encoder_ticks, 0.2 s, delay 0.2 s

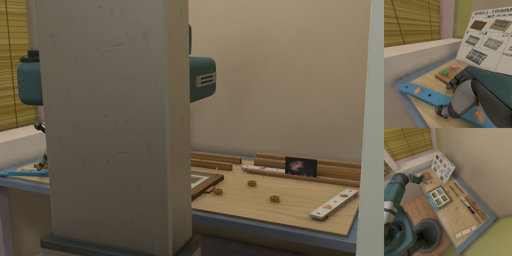R joints -56 91 58 -21 53, 439 624 848, -17 60 -78, 96 28 0, 30, tips 15 16 124, 15 78 126, 7 44 74. Torso joints 847. Base. Camera -751 -404 1259, 91 37 -19, 37 -93 -1
1412,3083,2713,1809,2656,30,15,16,124,15,78,126,7,44,74,847,0,0,2048

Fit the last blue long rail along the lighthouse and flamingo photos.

1411,3099,2696,1807,2657,30,15,16,124,15,78,126,7,43,73,847,0,0,2048
